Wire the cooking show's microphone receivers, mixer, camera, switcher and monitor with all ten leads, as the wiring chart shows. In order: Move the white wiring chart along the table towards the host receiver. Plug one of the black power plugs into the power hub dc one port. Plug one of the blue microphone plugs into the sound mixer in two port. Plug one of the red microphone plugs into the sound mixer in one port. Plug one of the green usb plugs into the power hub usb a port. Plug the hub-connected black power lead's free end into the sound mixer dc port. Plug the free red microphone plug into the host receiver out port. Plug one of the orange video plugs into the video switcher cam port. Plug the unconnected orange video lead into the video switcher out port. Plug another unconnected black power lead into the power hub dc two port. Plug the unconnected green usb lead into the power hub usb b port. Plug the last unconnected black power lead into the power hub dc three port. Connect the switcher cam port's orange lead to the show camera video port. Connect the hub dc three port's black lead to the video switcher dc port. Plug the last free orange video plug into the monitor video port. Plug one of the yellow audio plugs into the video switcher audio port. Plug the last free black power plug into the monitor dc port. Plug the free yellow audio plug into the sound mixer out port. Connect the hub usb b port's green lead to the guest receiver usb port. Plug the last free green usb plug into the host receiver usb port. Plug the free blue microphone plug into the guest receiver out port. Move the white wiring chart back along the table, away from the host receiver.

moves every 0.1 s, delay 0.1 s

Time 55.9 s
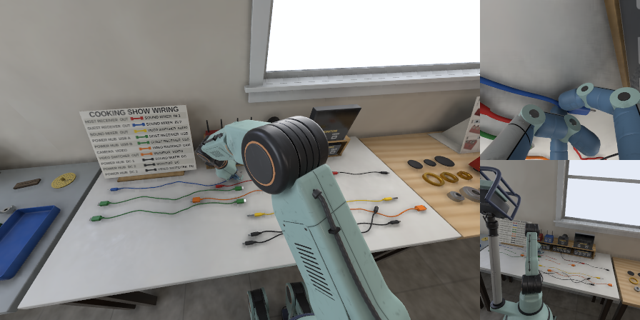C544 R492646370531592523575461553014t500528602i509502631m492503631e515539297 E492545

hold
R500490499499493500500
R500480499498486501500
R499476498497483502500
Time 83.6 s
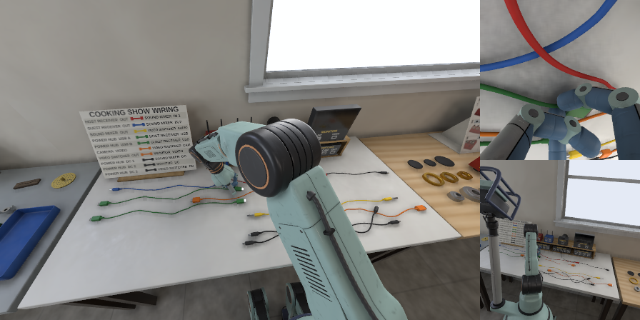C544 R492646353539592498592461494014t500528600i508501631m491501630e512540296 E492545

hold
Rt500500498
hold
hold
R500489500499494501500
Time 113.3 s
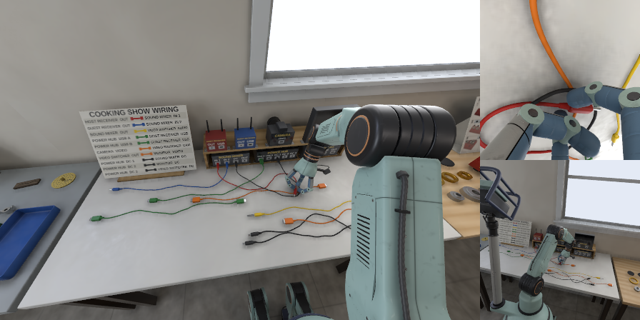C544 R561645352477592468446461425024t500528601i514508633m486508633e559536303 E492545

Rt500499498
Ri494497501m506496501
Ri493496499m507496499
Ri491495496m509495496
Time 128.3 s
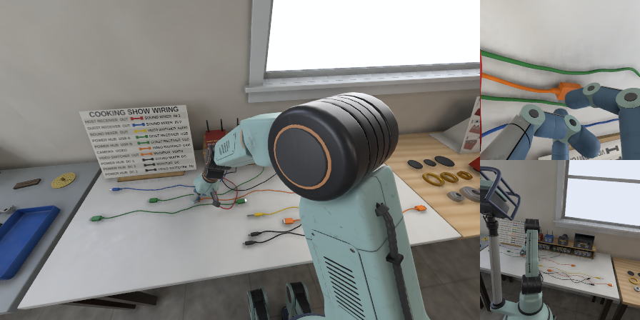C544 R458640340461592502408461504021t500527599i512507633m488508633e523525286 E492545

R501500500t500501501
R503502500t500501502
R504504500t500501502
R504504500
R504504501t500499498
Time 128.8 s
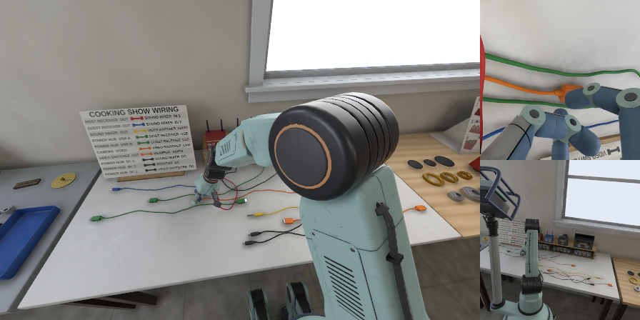C544 R460641340461592502408461504022t500528601i512507633m488508633e523525286 E492545

R504504501500501500500
R504504500
R502504500
R500505500
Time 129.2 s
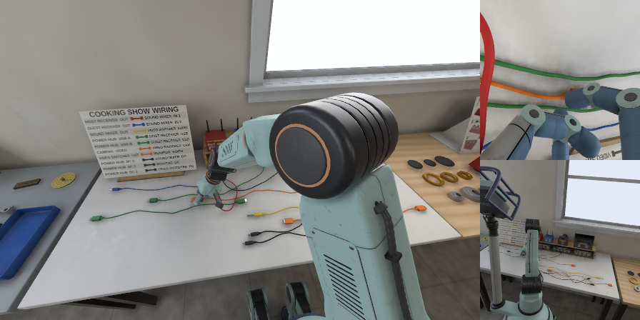C544 R461643340461592502408461505021t500527599i512507633m488508633e523526287 E492545

R500506500t500500501
R500506499
R500506500t500501502
R500505500t500501502
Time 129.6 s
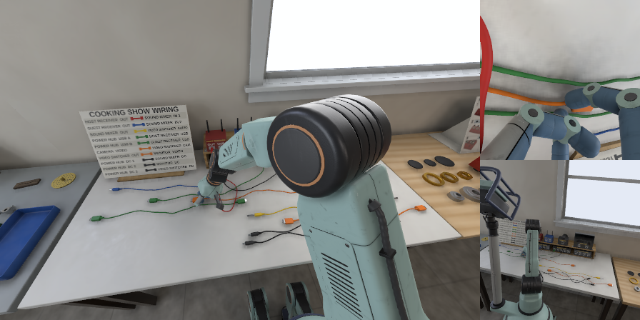C544 R461645340461592502408461505021t500527600i512507633m488508633e522527288 E492545

R500505500
R500500500t500500498
hold
Rt500499498
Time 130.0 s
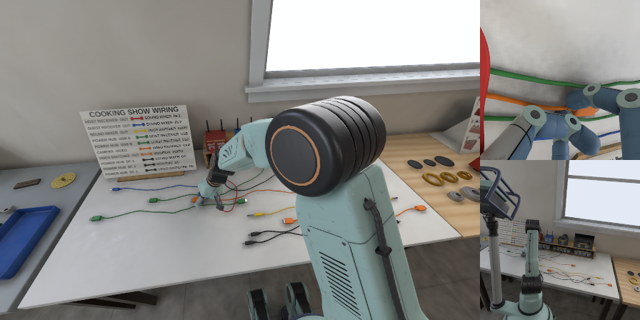C544 R461646340461592502408461505022t500528600i512507632m488508632e522527288 E492545

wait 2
Rt500500501
hold
R498499500t500501502
R496499499t500501502
R494499499
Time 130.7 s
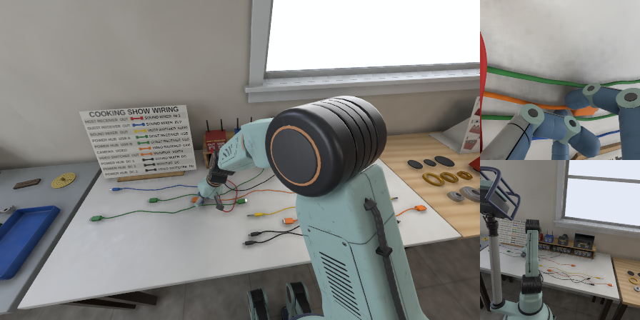C544 R461646340461592502408461505022t500528601i512507632m488508632e522527288 E492545

R494499500t500499498
R497500500
hold
hold
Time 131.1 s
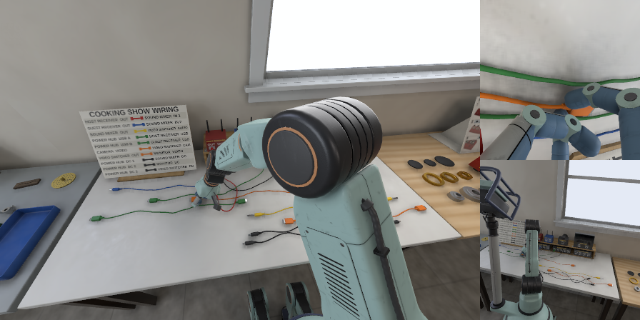C544 R459646340461592502408461505021t500527599i512507632m488508632e521527288 E492545

Ri494496501m506496501
Ri492495497m508495497
Rt500501501i491495495m509494495
Rt500501502i489495491m510494491
Rt500501502m511495491
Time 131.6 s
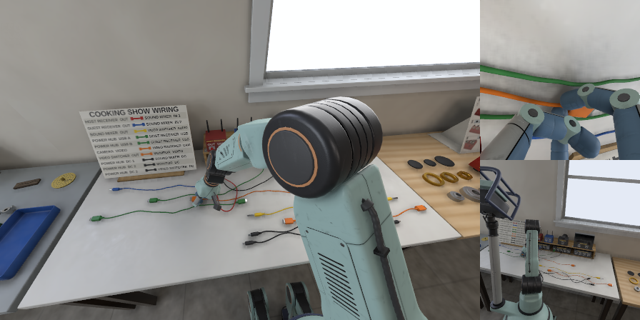C544 R459646340461592502408461505015t500528600i509503632m491503632e521527288 E492545

Rm511497492
Rt500499499m511499493
Rt500499498i490499494
hold
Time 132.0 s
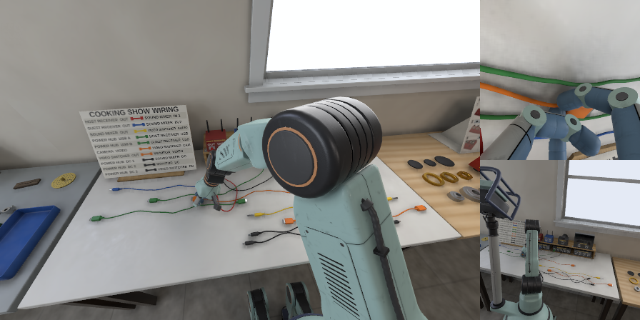C544 R459646340461592502408461505013t500528600i508501631m492501631e521527288 E492545

hold
R502492491
R506485482
R512482474
R517483469
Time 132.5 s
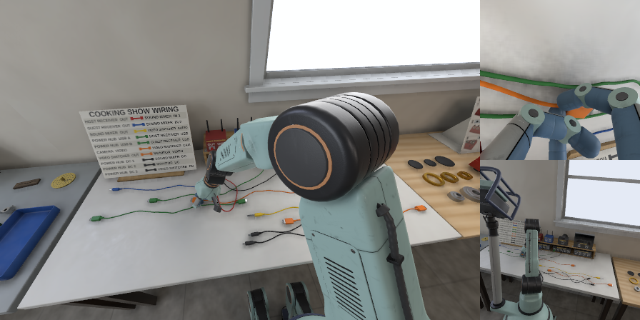C544 R461642335461592502408461505013t500527599i508501631m492501631e525522282 E492545

R520485467
R522487467
R525488469500500500500
R527487472500501500500
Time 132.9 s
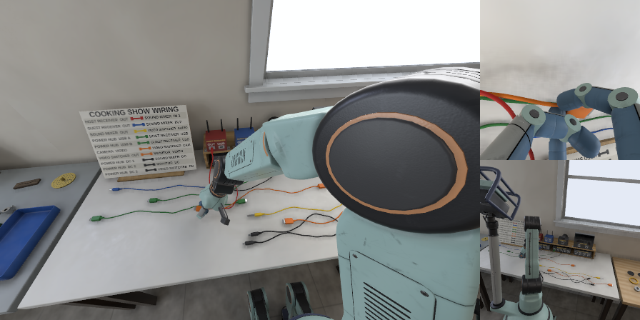C544 R470635320461592503408461505013t500527600i508501631m492501631e534513270 E492545

R531486477499503500500
R534485483499504500500
R536485490499505499500
R537485496499507499500
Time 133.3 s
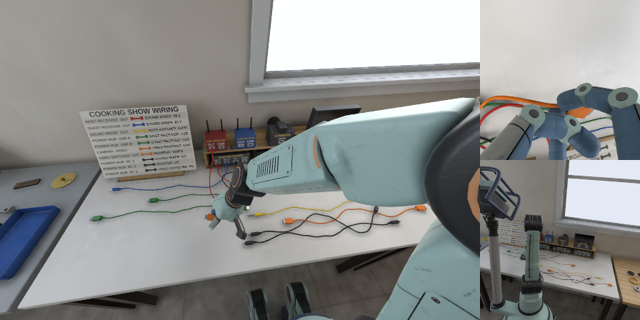C544 R484629311460592505409460509013t500527599i508501631m492501631e544507257 E492545

R538486502499507499500
R539487506500507499500
R539488509500508499500
R538489510500508499500
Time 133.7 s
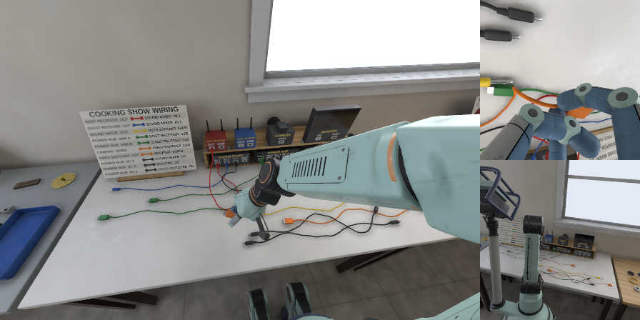C544 R500622312461592509410460520013t500527600i508501631m492501631e549505247 E492545

R538489511500508499500
R538489513500508499500
R538490514500508499500
R537491515500508499500
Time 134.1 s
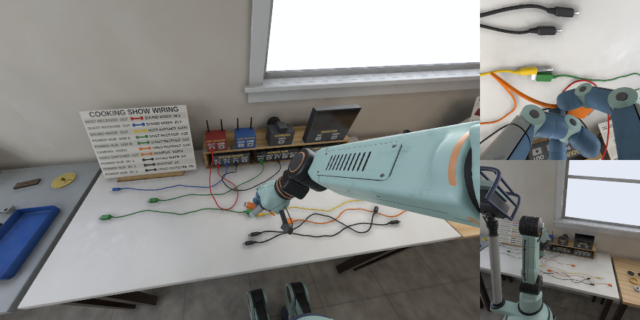C544 R517617317462592513413460530013t500527599i508501631m492501631e549504241 E492545

R532492513500507499500
R525494510500505499500
R515496507500503499500
hold
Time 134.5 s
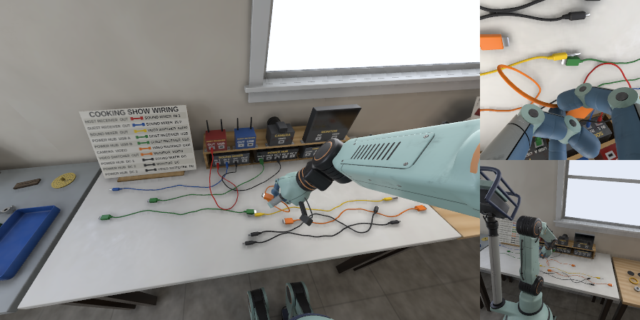C544 R529614321464592517416460538013t500527599i508501631m492501631e547504241 E492545

hold
hold
hold
R508499510499503500500
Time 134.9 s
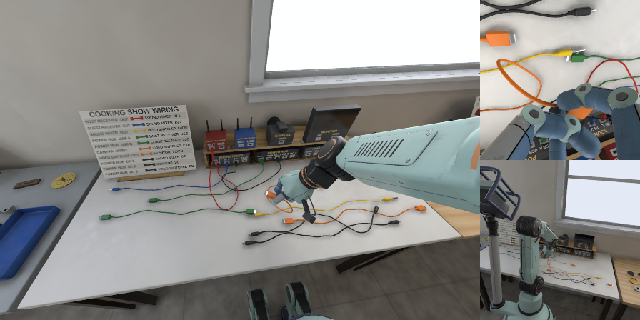C544 R530614322465592517416461538013t500527600i508501631m492501631e548504241 E492545

R516498521499507499500
R524498531499510499500
R529498538499512499500
R530497541499513498500
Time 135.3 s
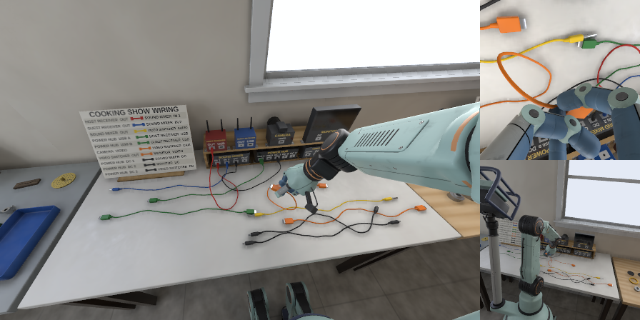C544 R538613332467593519421462548013t500527599i508501631m492501631e548505251 E492545

R530497541499513498500
R531497541499513498500
R532498539500513498500
R535502536500514499500
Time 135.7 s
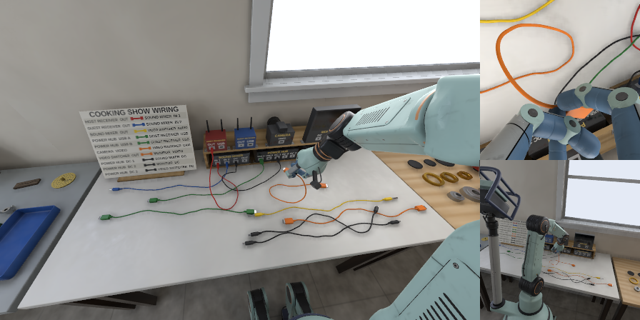C544 R552612350474594522431465563013t500527600i508501631m492501631e551509265 E492545

R538508531500514499500
R541513526501514499500
R543516522501515499500
R544516521501515499500
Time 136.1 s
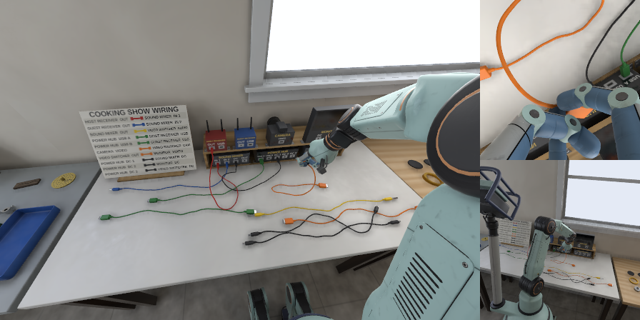C544 R569616363480594527446466577013t500527599i508501631m492501631e557514276 E492545

R543516521501514499500
R543516520501514499500
R544516520502514499500
R543518520502514500500
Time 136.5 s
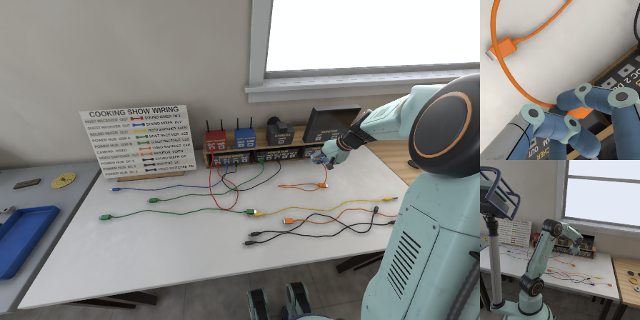C544 R589623372487594531463466587013t500527599i508501631m492501631e565521286 E492545

R541521520502514500500
R534525522502514500500
R526527524502512500500
R516522523502509500500
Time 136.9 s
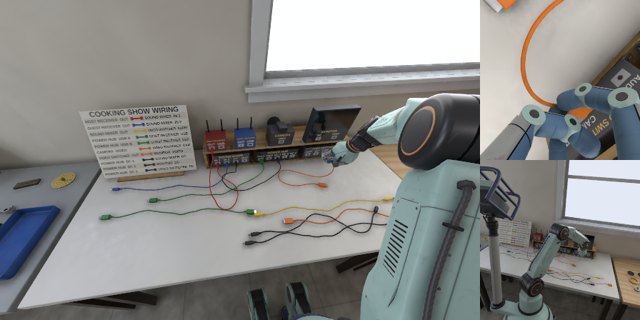C544 R606633381493593535482464592013t500527600i508501631m492501631e573532296 E492545

R508514519502506500500
R502506511
hold
hold
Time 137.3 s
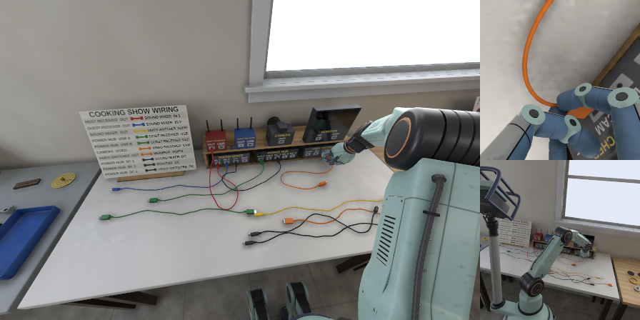C544 R610639388495593537489462592013t500527599i508501631m492501631e575536299 E492545

hold
R499500503501500497500
R498499506501500495500
R499500506501500496500
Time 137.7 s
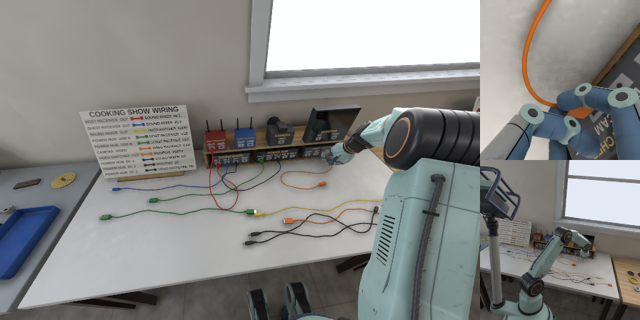C544 R609639389498592538487462592013t500527600i508501631m492501631e574536300 E492545

R501502506
R502503505
R502503505
R501501504
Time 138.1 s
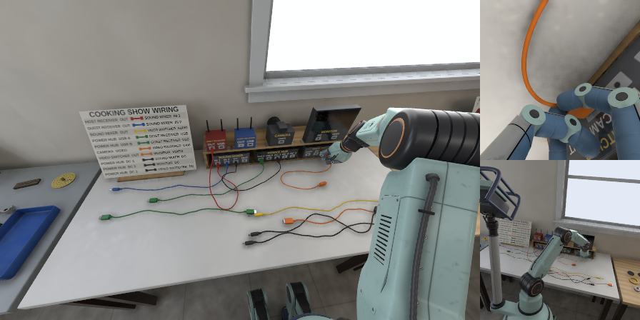C544 R610639391500592539487462591013t500527599i508501631m492501631e574537301 E492545

R499499503
hold
hold
hold
